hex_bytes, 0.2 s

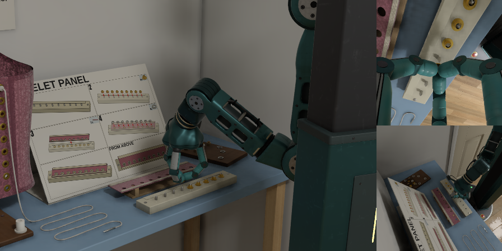R 0 593 1428, 0 100 1, 63 0 -78, 4, tips 0 -11 136, 7 4 136, -10 6 137. Base. Camera 1391, 1 30 95, 100 -3 0

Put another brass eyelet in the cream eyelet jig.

7FE803831800800800FFF8007F380080D80D8007F3800800800800800
